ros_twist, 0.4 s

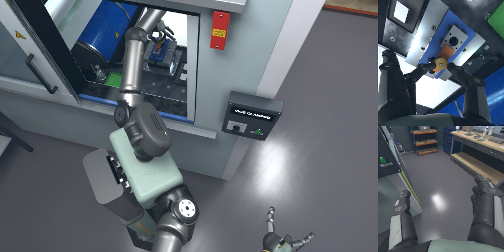R 399 -455 364, 89 27 -35, 32 -94 9, 126, tips 0 -75 145, 23 74 147, 0 74 147, -23 74 147. L 442 755 208, 1 1 -100, -97 25 -1, 21, tips 0 21 144, 23 -93 138, 0 -17 144, -23 -95 134. Base. Camera 22 -381 1349, 23 41 -88, 88 -48 0

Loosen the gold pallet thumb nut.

right_twist: {linear: {x: 0.000, y: -0.002, z: -0.001}, angular: {x: 0.00, y: 0.00, z: 0.00}}
right_gripper: {position: 0.126}
right_thumb: {thumb_x: 0.000, thumb_y: 0.000, thumb_z: 0.000}
right_index: {index_x: 0.000, index_y: 0.000, index_z: 0.000}
right_middle: {middle_x: 0.000, middle_y: 0.000, middle_z: 0.000}
right_ring: {ring_x: 0.000, ring_y: 0.000, ring_z: 0.000}
left_twist: {linear: {x: 0.000, y: -0.003, z: -0.021}, angular: {x: 0.00, y: 0.01, z: -0.74}}
left_gripper: {position: 0.048}
left_thumb: {thumb_x: 0.000, thumb_y: 0.036, thumb_z: 0.000}
left_index: {index_x: 0.000, index_y: -0.014, index_z: -0.011}
left_middle: {middle_x: 0.000, middle_y: -0.042, middle_z: 0.004}
left_ring: {ring_x: 0.000, ring_y: -0.009, ring_z: -0.007}
cmd_vel: {linear: {x: 0.000, y: 0.000}, angular: {z: 0.000}}
